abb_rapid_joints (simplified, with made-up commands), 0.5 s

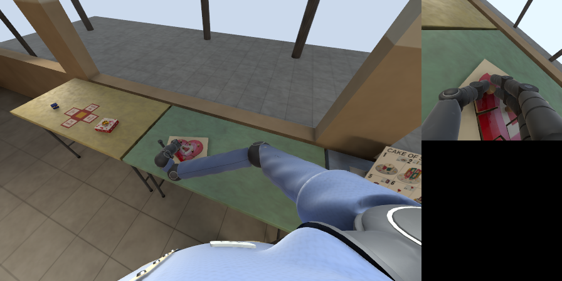R joints 49 11 -99 89 58 -81 109, 813 127 64, 82 -11 -56, 14 -91 38, 3, tips 0 -15 177, 15 6 177, -15 15 179. Torso joints 849. Base. Head -10 50. Camera 133 -16 880, 63 -11 -77, -17 -99 0
MoveAbsJ [48.8,11.2,-98.9,89.1,57.7,-81.0,109.1], v10, fine, tool0;
g_MoveTo 3.0;
Set_thumb [0.0,-15.3,176.7];
Set_index [15.2,5.8,176.7];
Set_middle [-15.2,14.7,178.8];
Set_torso [848.9];
Set_base [0.0,0.0,0.0];
Set_head [-9.7,49.9];

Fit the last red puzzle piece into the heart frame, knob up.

MoveAbsJ [47.3,11.8,-97.2,89.4,56.6,-79.0,109.2], v20, fine, tool0;
g_MoveTo 0.0;
Set_thumb [0.0,-10.7,175.1];
Set_middle [-15.2,6.9,175.8];
